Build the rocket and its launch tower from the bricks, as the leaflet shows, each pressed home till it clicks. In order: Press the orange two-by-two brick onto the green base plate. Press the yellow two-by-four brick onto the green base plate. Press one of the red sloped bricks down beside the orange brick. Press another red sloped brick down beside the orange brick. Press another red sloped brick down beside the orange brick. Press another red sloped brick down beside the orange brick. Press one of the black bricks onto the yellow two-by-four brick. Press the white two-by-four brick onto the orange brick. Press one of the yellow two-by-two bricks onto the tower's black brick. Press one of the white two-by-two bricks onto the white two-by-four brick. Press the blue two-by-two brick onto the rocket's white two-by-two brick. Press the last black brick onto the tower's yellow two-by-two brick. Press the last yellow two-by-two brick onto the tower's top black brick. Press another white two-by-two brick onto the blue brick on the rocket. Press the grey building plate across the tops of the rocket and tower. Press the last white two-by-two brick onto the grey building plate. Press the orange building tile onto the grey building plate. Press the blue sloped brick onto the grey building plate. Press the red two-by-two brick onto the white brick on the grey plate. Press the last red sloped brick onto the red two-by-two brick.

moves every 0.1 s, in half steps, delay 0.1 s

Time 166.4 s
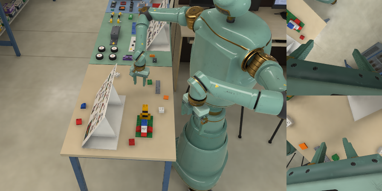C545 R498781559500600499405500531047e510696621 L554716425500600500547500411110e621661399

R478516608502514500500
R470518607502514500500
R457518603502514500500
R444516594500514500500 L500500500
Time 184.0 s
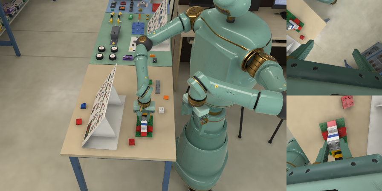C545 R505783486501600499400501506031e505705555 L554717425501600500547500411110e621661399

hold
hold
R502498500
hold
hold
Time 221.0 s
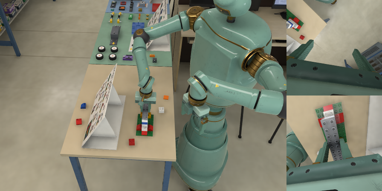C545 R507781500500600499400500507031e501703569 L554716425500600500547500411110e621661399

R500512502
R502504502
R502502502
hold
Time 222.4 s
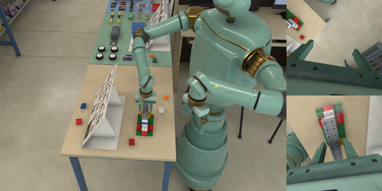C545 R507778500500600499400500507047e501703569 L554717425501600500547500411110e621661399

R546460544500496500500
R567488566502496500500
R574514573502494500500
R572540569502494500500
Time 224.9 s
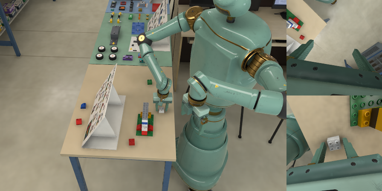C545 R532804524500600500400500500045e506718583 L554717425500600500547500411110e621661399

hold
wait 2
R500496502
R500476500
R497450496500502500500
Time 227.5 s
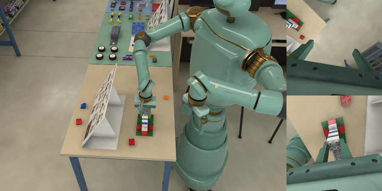C545 R507776488501600500400501507031e503701558 L554717425501600500547500411110e621661399

R500504502
R502504502
R502512502
R502520502
R502520502
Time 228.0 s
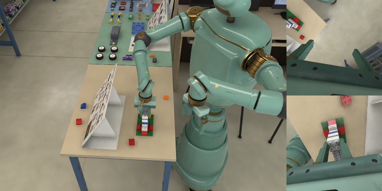C545 R506777488501600499400501507031e503702558 L554717425500600500547500411110e621661399

hold
R502510502
R500504502
R502502502
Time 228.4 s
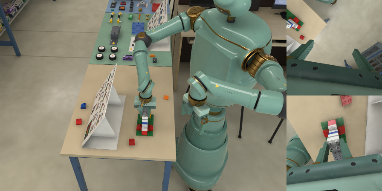C545 R506777488500600499400500507031e503702558 L554717425500600500547500411110e621661399

hold
hold
hold
R500502502500500498516
hold
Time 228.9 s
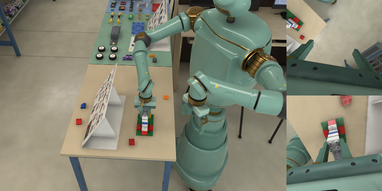C545 R506777488500600499400501507031e503702558 L554717425500600500547500411110e621661399

hold
hold
hold
hold
R502484500
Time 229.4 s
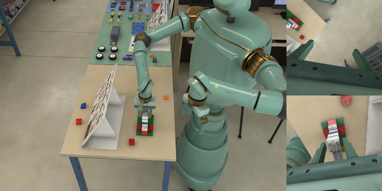C545 R506777488501600499400501507047e503702558 L554717425500600500547500411110e621661399

R502458500500502502500
R511450519
R527468553500504500500
R543492579500506498500
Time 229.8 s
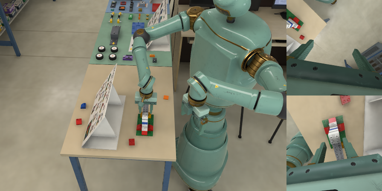C545 R508770491500600499400500508047e501698560 L554717425500600500547500411110e621661399

R549510592502506500500
R551520594502506500500
R553524592502506500500
R551526592502506498500
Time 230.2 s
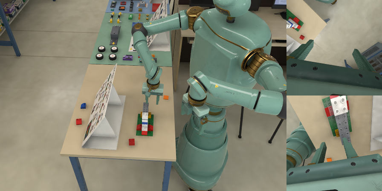C545 R518772510500600499401500512047e499698576 L554717425500600500547500411110e621661399

R551530594502506498500
R550536590
R550540588500504500500
R548542586500506500500
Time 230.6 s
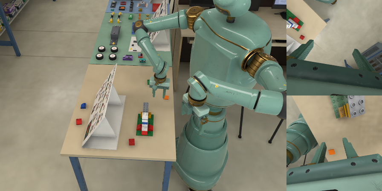C545 R528779529500600499401500516047e500702591 L554717425500600500547500411110e621661399

R546542587502506500500
R545544583502504500500
R540546573500504500500
R530548555500504500500e519516534
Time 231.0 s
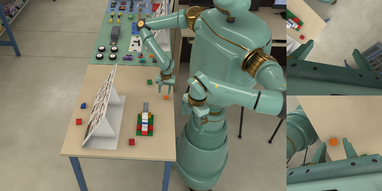C545 R538789547500600500402500520047e505707605 L554717425500600500547500411110e621661399

R518548530e499504496
R508536513500502500500e491496479
R501516504
hold
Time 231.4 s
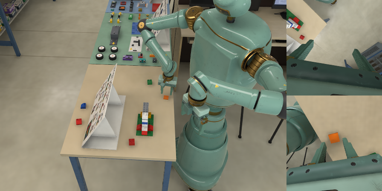C545 R541797553500600500402500522047e506709607 L554717425500600500547500411110e621661399

hold
hold
R502510500500496500500e492496483
R502522502500492500500e486492470
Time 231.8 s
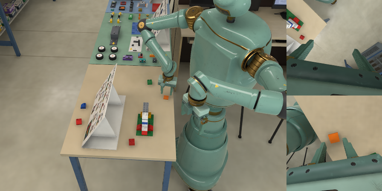C545 R541798553500600499402500522047e506708607 L554717425500600500547500411110e621661399

R501534504e487496463
R500538502e491502463
R500530502e494504469
R500518500e495502480
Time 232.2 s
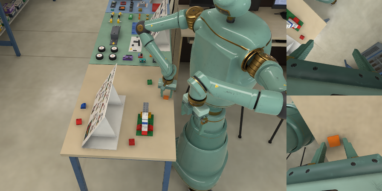C545 R541805553500600499402500518047e504708600 L554717425500600500547500411110e621661399

R500508500
hold
hold
R502500500500500500473
hold
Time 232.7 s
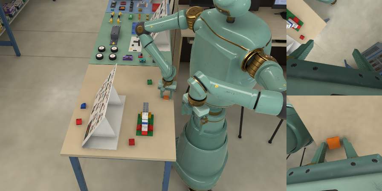C545 R541807553500600499402500519047e503708597 L554717425500600500547500411110e621661399

hold
hold
hold
hold
R500486500
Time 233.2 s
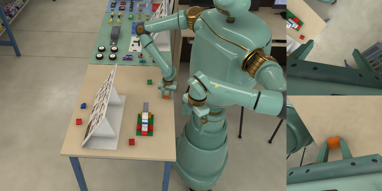C545 R541807553500600499402500519031e503708597 L554717425500600500547500411110e621661399

R498464498500498500500e500486518
R487442482e496474513
R474430459500496500500e484458486
R461428439502496500500
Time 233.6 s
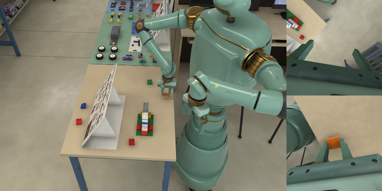C545 R539798550500600499402500517031e503705600 L554716425500600500547500411110e621661399

R454430426502496500500
R451434422502496500500
R451436422500496500500
R449440420500496500500
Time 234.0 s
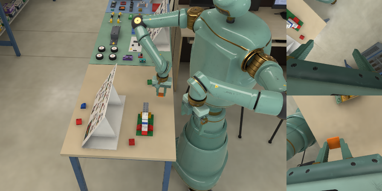C545 R530783535500600500401500514031e498694591 L554717425501600500547500411110e621661399

R446444416500494502500
R444454413
R442464411500496500500
R441476409500496500500
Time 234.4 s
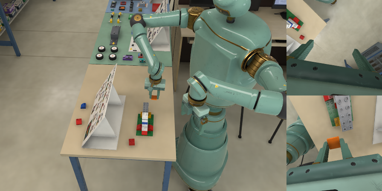C545 R518772517500600501401500511031e497686580 L554717425501600500547500411110e621661399

R444490413498496500500
R459512435498496502500
R477534465498496502500
R492538489
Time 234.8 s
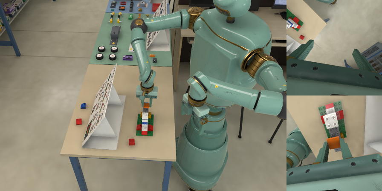C545 R508772500500600501400500508031e498686566 L554717425501600500547500411110e621661399

R498520500
hold
R500500502
hold
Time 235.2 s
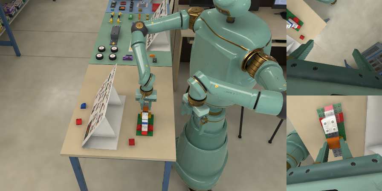C545 R508776500500600500400500507031e499689565 L554717425500600500547500411110e621661399

R500504502
R499510504500500498500
R499512504
R500508502
R502504500498500500500
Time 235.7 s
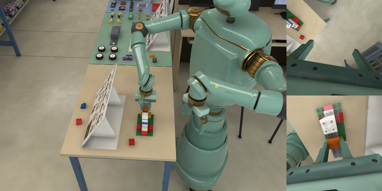C545 R507778500501600500400501507031e499691565 L554717425501600500547500411110e621661399

R502504500
R500508502
R500516502
R500520502
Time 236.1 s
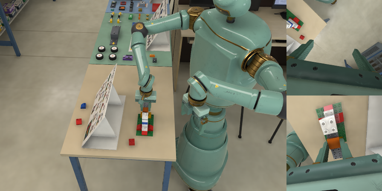C545 R507778500500600499400500507031e499691565 L554716425500600500547500411110e621661399

hold
R500512502
R500504502
R500502502
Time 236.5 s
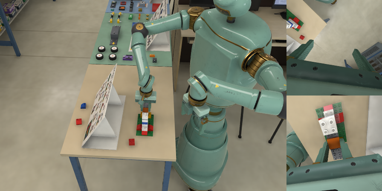C545 R507779500500600499400501507031e499692565 L554717425500600500547500411110e621661399

R500500502
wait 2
R500500502502500500516
hold
R500500500500500500500
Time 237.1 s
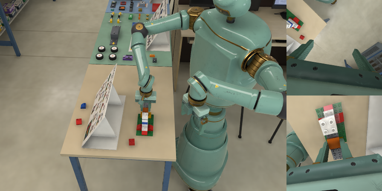C545 R507779500501600499400501507035e499692565 L554717425500600500547500411110e621661399

hold
hold
hold
R500486502
R501462504
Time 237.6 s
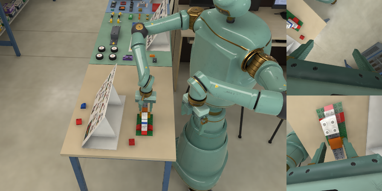C545 R507779500501600499400501507047e499692565 L554717425500600500547500411110e621661399

R499436508
R496418515
R493408521
R491404523502500500500
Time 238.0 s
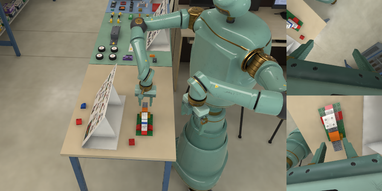C545 R507767502500600499400500507047e498684569 L554717425501600500547500411110e621661399

R491402523
R493402525
R493402525
R493402525502502500500
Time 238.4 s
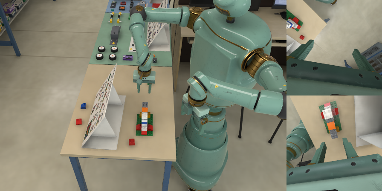C545 R505747507500600499400500507047e497671577 L554717425501600500547500411110e621661399

R491406523
R493414521
R494434519
R496466515
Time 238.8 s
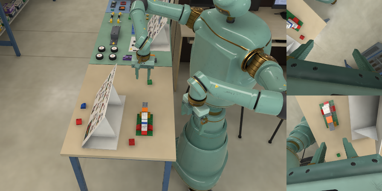C545 R503727512500600499400500508047e499660584 L554717425501600500547500411110e621661399

R497488508502500500500
hold
hold
hold
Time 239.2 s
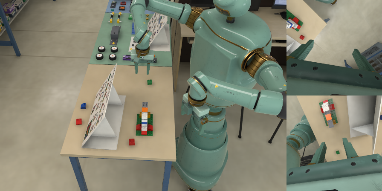C545 R503722514500600500400500507047e500658586 L554717425501600500547500411110e621661399

hold
B500501499
B499503496
B498506492
B497509488
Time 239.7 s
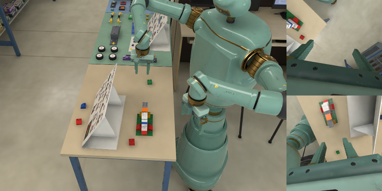C545 R503723514500600500400500508047e501658586 L554717425501600500546500411110e621661399

B496512484
B496516479
B495519475
B494522471
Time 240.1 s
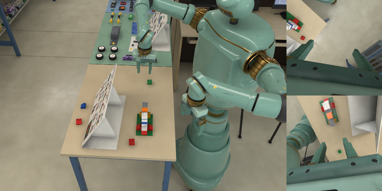C545 R506723515500600500401500513047e507658587 L553716424501600500542500409110e618661395

B493525467
B492528463
B492530460
B491533456
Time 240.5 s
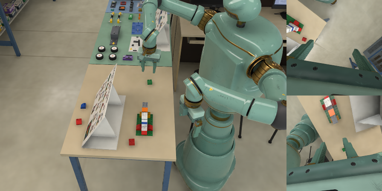C545 R512723518500600500402500522047e520658589 L550717422501600500533500406110e613661387

B491536453
B490539450
B490540447
B489542445
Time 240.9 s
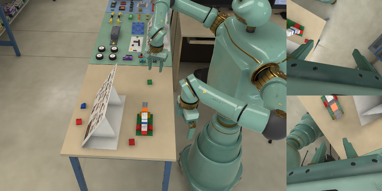C545 R521723520500600500406500535047e539658589 L545717420501600500520499402110e603661377

B489544442
B489546440
B488547438
B488549435
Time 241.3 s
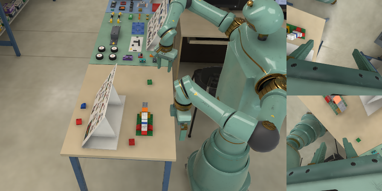C545 R533722521500600500414500551047e562658586 L540716419500600500503500400110e589661366

B488550435
B488551433
B487552432
B487552432
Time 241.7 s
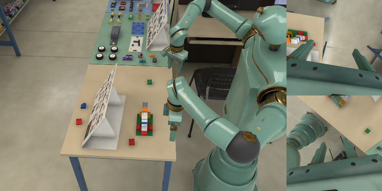C545 R546723520500600500425500566047e587658579 L533717418500600500484500401110e571661357

B487553431
B488553431
B488552431
B487552431
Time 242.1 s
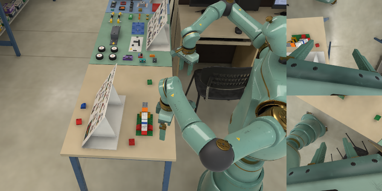C545 R559722516500600500440500580047e611658565 L526716419500600499464500407110e551661351

B487551433
B488551434
B488551434
B488549437
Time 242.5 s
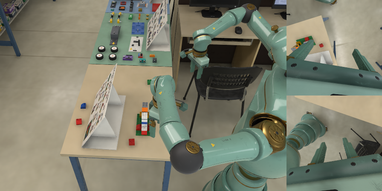C545 R572722510500600500457500590047e632658547 L520716421500600499446499416110e530661350

B488547438
B489545440
B489544442
B489542445
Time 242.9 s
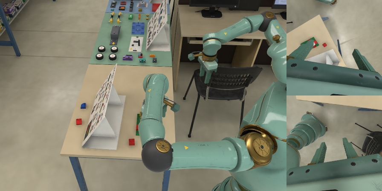C545 R581722501500600500475500597047e648658527 L514717424500600499431500427110e511661352

B490541447
B491538451
B491536453
B491532457
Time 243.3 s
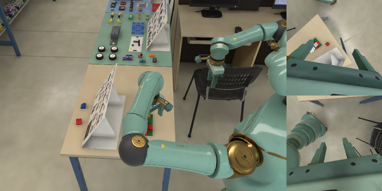C545 R588722493500600500490500600047e658658508 L509717427500600500421500439110e496661357

B491530460
B492527464
B493525467
B494522471
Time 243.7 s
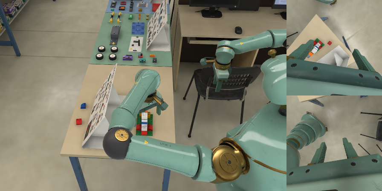C545 R593722486500600500502500600047e664658493 L507717430500600500414500449110e485661362

B495519475
B496516480
B497512485
B497509488
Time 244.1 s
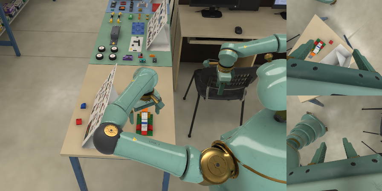C545 R595722482500600500510500600047e667658483 L505717432500600500410500455110e478661366

B498506492
hold
B500502497
B499504494
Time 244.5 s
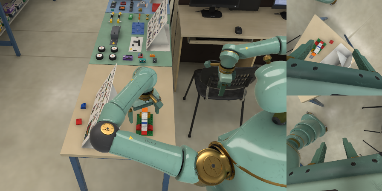C545 R595722480500600500512500599047e667658479 L504717433500600500409500458110e475661367

B497507490
B496511485
B495514481
B494518476
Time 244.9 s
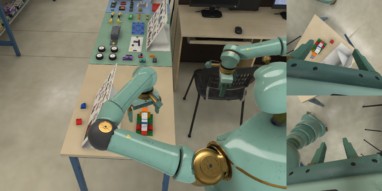C545 R597723479500600500515500599047e668658475 L504717434500600499408500460110e473661369

B494521472
B493524467
B491527463
B491530459
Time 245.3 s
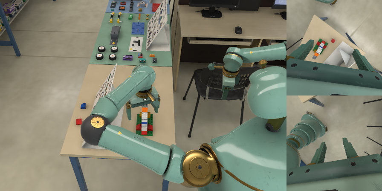C545 R599723473500600500523500597047e670658464 L503717436500600499405500468110e467661374

B490533456
B489536453
B488539448
B488540445
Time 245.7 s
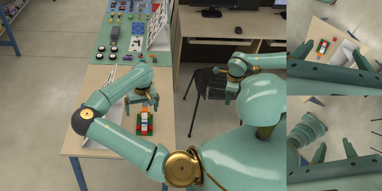C545 R601723464500600500535500594047e671658446 L502717440500600499402499480110e458661383

B488543443
B488544441
B487546438
B486547437
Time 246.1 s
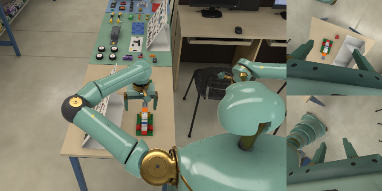C545 R603723452500600500551500586047e668658423 L501716445500600500400500497110e448661396

B486549435
B486550433
B486550433
B486552431
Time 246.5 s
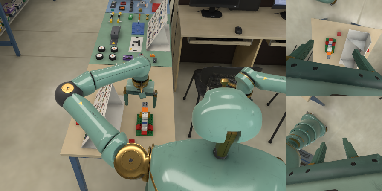C545 R602722438500600500566500575047e661658397 L500716451500600500401500516110e439661413

B486552431
B486551432
B486552431
B486550433
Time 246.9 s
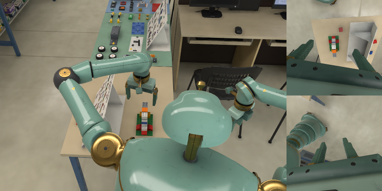C545 R598723424500600500580500560047e647658372 L501717457499600500407500536110e434661433

B486550433
B486548435
B486548436
B487546438
